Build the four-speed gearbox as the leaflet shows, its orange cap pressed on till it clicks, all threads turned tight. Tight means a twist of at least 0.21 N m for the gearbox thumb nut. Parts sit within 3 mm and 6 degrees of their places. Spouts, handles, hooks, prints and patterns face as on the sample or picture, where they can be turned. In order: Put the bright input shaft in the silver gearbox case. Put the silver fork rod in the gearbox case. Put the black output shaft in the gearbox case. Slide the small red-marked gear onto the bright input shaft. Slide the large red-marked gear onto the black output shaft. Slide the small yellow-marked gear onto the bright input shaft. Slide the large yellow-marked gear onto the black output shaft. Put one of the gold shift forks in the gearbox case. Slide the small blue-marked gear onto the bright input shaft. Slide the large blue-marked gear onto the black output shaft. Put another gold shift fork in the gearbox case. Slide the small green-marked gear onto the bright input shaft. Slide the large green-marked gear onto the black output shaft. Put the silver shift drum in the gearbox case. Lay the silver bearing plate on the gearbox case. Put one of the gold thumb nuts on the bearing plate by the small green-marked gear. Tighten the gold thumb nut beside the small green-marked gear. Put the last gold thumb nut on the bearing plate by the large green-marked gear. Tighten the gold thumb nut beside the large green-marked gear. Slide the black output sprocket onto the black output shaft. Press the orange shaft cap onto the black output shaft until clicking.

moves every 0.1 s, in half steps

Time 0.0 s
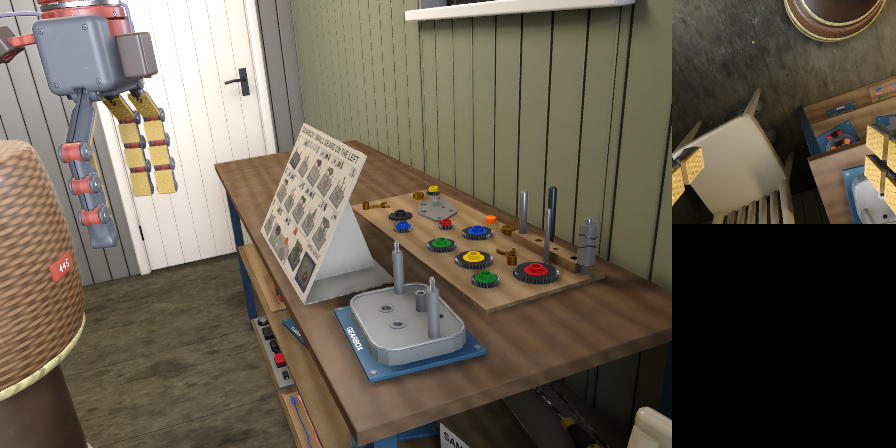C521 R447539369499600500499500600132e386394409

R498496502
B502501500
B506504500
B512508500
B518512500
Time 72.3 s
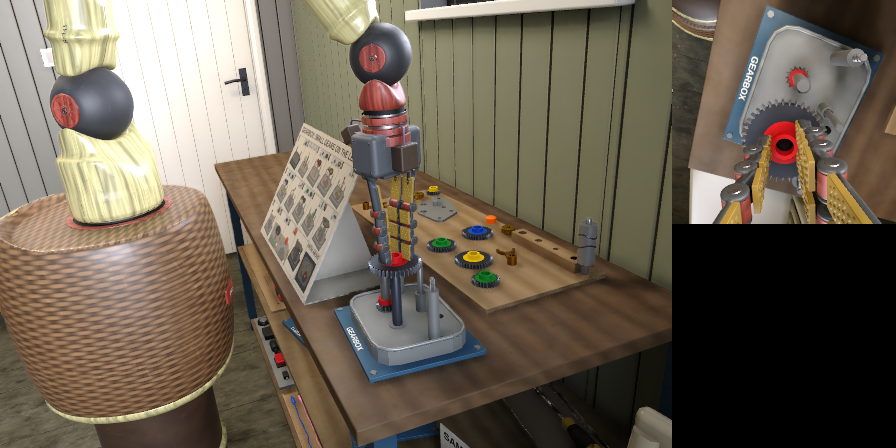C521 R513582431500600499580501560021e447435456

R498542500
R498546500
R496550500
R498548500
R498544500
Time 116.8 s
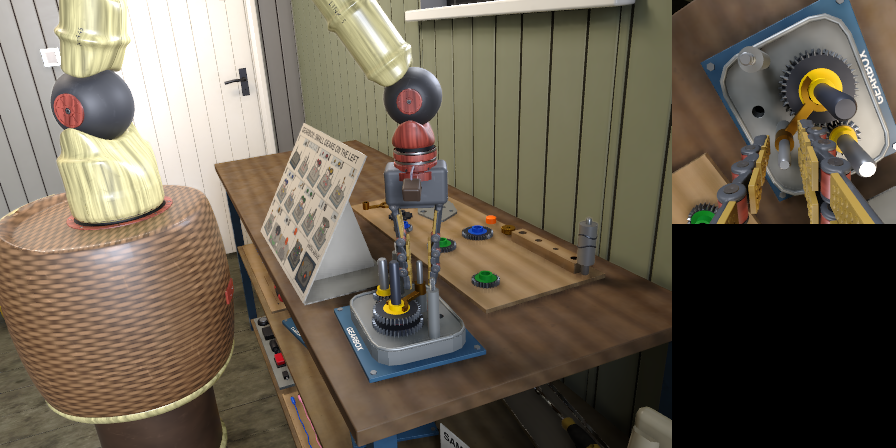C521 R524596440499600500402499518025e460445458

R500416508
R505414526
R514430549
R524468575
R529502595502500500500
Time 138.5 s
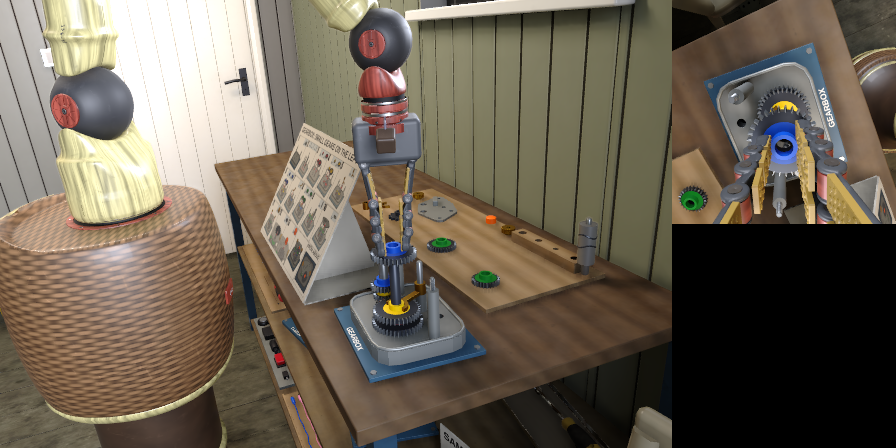C521 R513577430499600500400499506021e444433457

hold
R496500500
R496506500
R498508500
R498508500
R498508502
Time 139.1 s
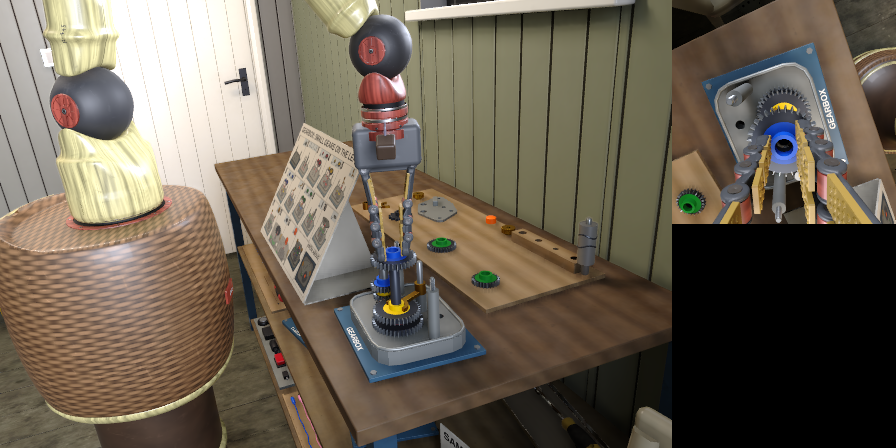C521 R513579430499600500400499506021e446434456

R498508502
hold
hold
hold
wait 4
R496494500
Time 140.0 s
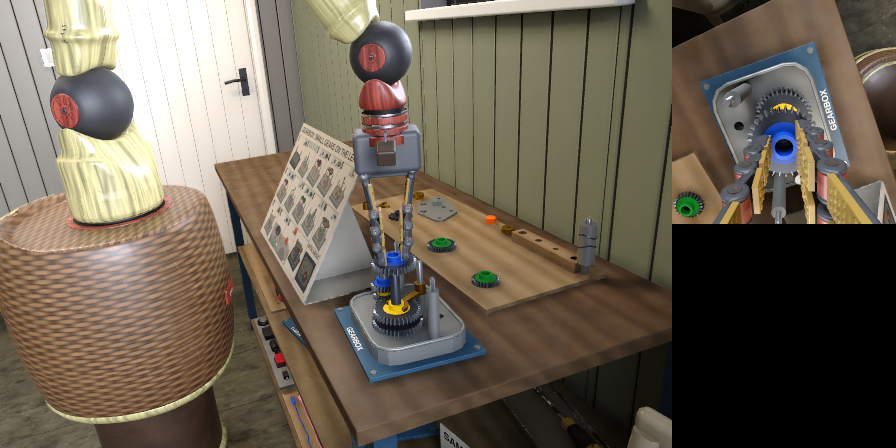C521 R513581430499600500400499506021e446435456

hold
hold
hold
R498514500
R498534500
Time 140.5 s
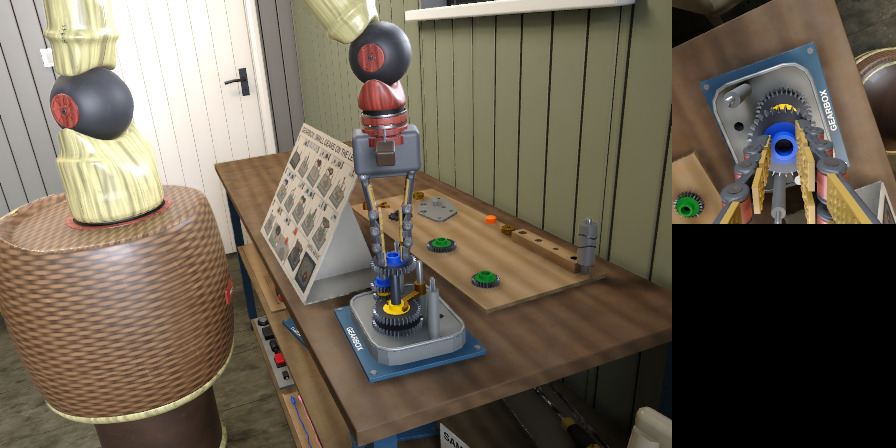C521 R513582430499600500400499506021e447435456

R498550500
R500548500
R498540500
R496526502
R496518502
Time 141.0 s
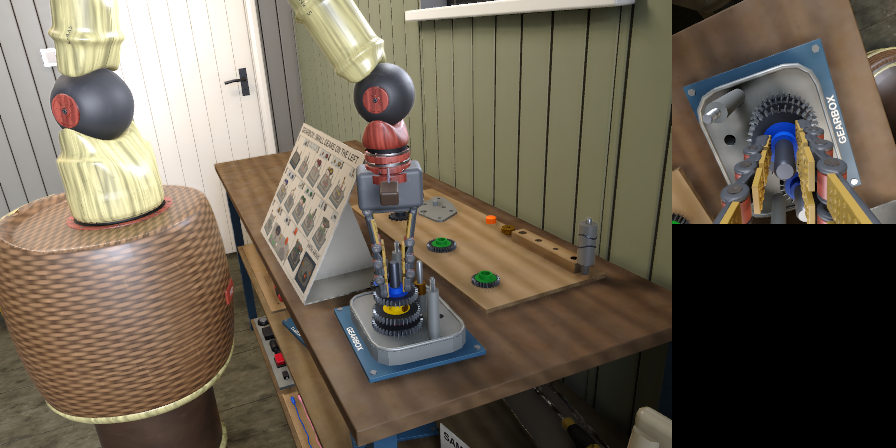C521 R513595430499600500400499506021e454442453

R496514502
hold
hold
hold
R498498502500500500510
hold
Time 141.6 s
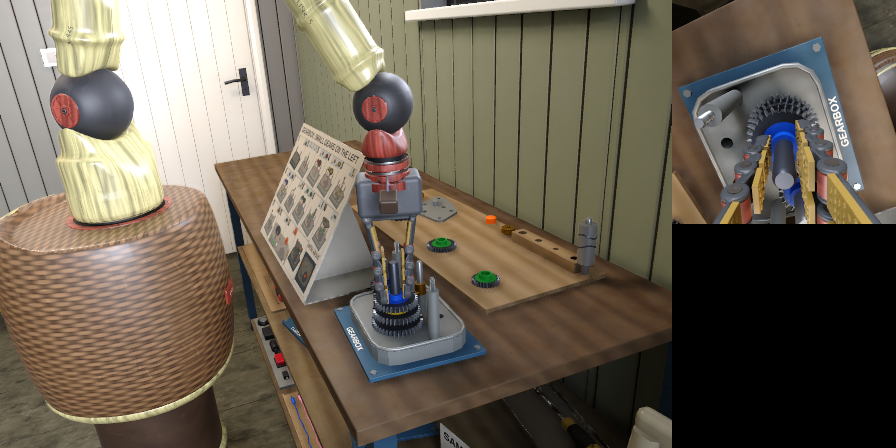C521 R513597430500600500400500506021e455443453

hold
hold
hold
hold
R498486500
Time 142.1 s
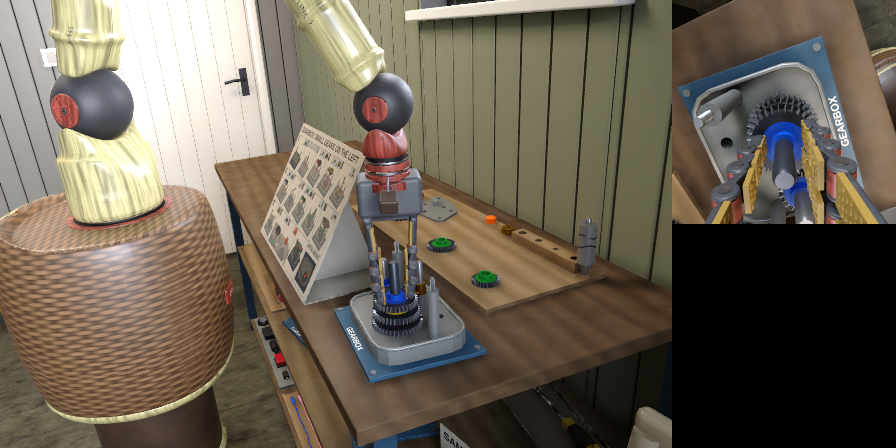C521 R513597430499600500400499506032e455443453

R498466500
R498442500
R496422502
R500410506500498500500
R507406516500494500500
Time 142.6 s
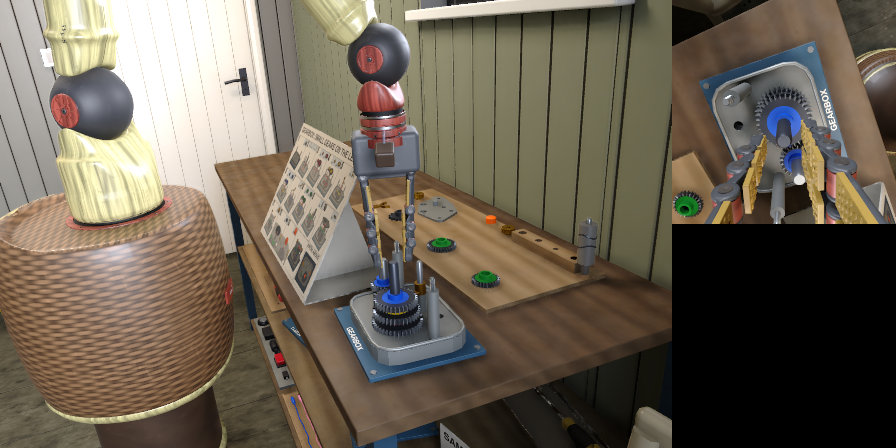C521 R513579431500600500400500504032e446435456

R522424537500490500500
R539460566500486500500
R552492588502486502500
R557508595502486502500
R555512595500486500503
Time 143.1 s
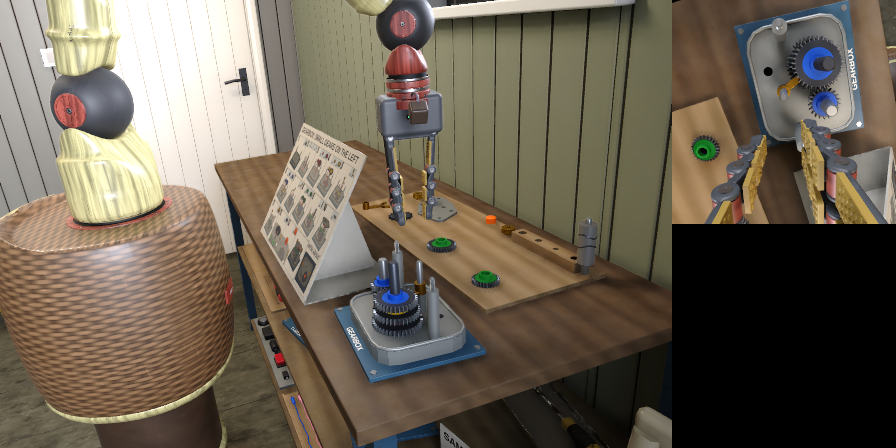C521 R526573451499600500400499492032e448433465

R545514598500486498500
R535514600502488498500
R527514603502488498500
R515516605502486498500
R505516608502486498500
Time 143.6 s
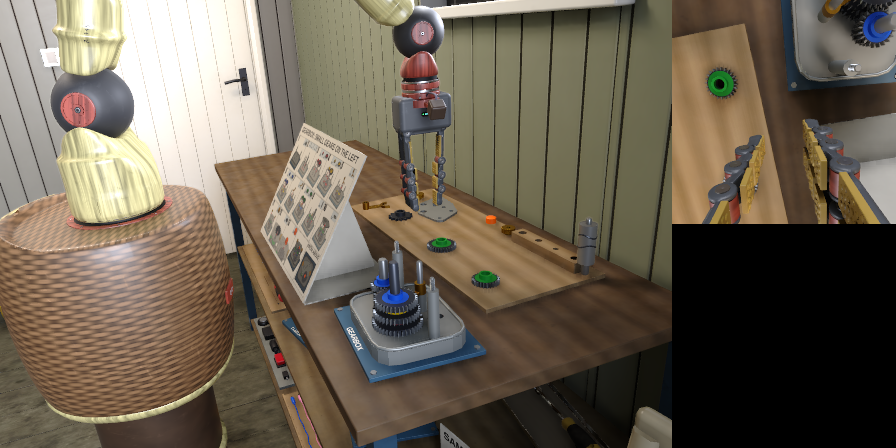C521 R534578478499600499402499480035e455437476

R495516608502486498500
R483516607502486500500
R475518605502488500500
R475518603502488500500
R475516603502488500500
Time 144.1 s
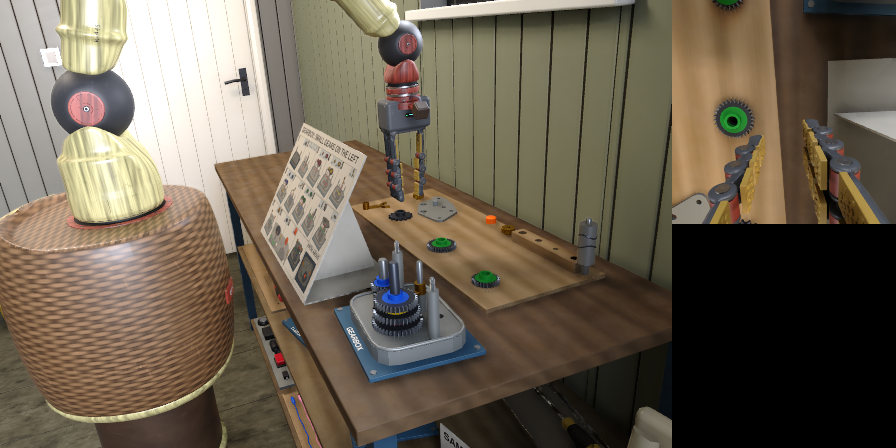C521 R529583507500600499405499468035e456439489

R475516603504486500500
R473516603504486500500
R473516603502488500500
R473516603502488500500
R475516605502488500500
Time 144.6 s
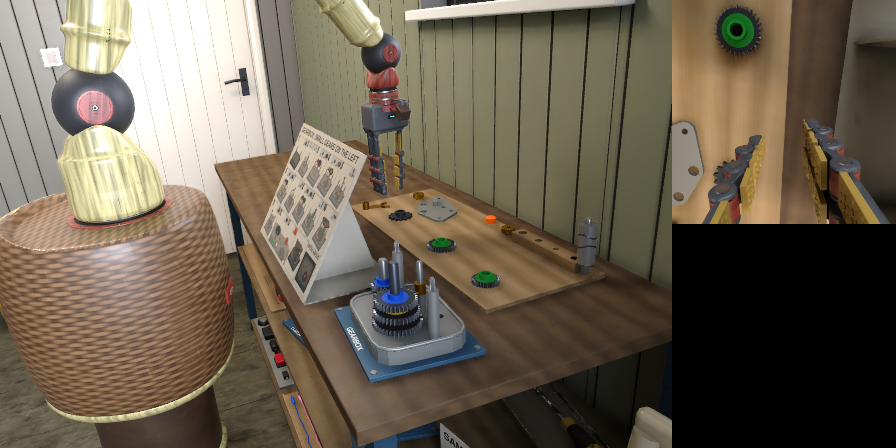C521 R523588536500600499410499457035e456442503

R475514605502488500500
R475514603502486500500
R475514603502486500500
R473516601502488500500
R473516601502488500500
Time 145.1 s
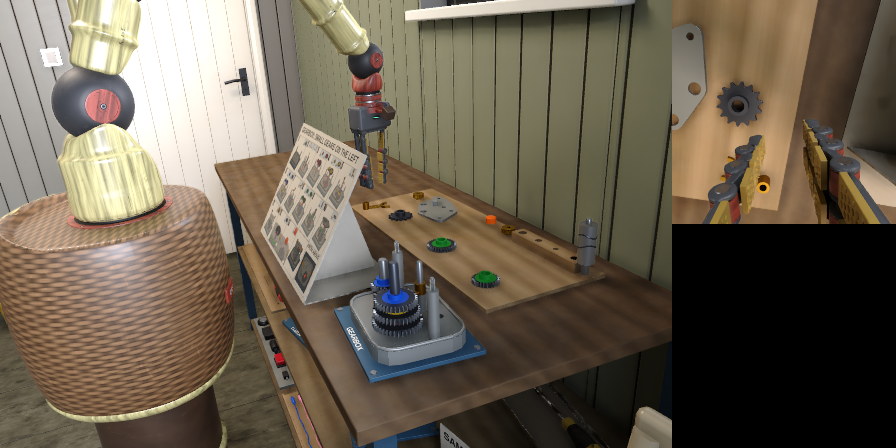C521 R516593565500600499415499447035e455449519

R475514603504488500500
R477522599504488500500
R478536585502488500500
R483546559502492500500
R491544530
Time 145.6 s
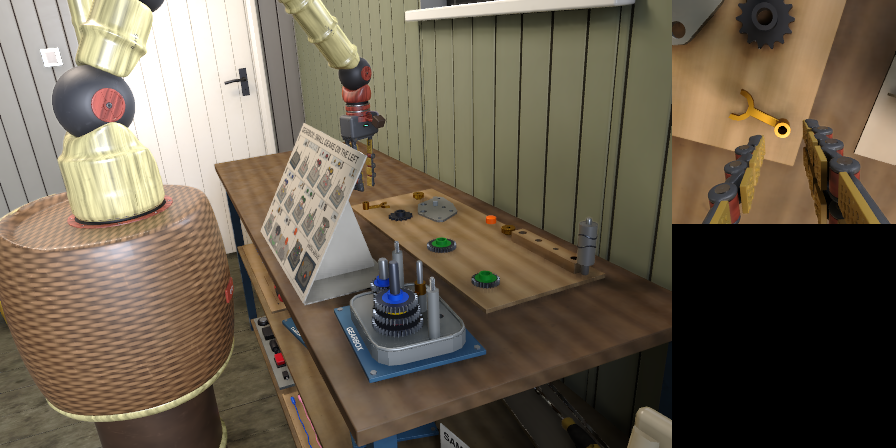C521 R511602587500600499421499439035e456459534

R496530506
R498510498
hold
R498496498
hold
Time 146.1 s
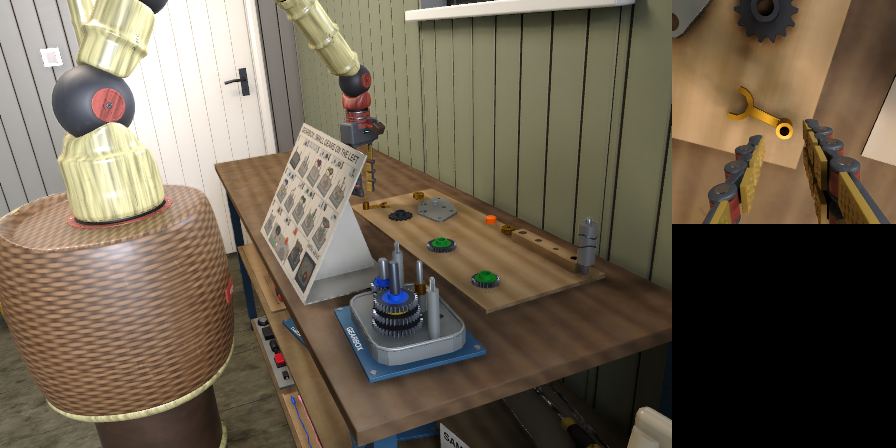C521 R511605587500600500420500439035e457461535

hold
hold
R500496494
hold
R498496496
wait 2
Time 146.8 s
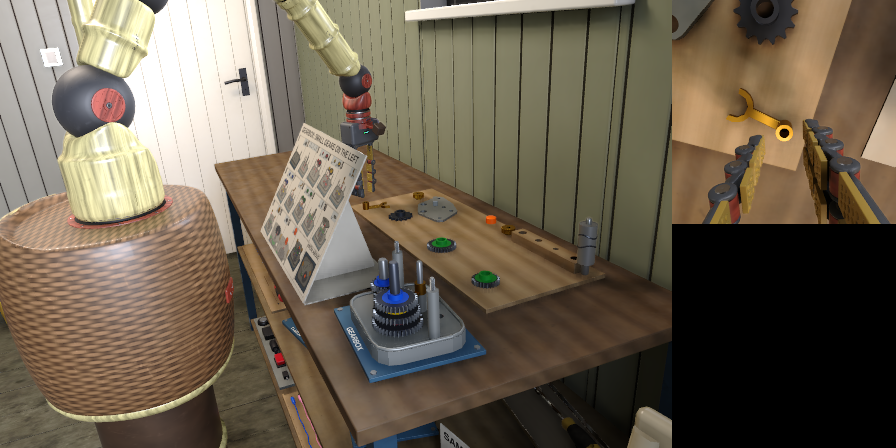C521 R512605587500600500420500439035e457461535

R498510498
R498522496
R498530496
R500526498
R498522498
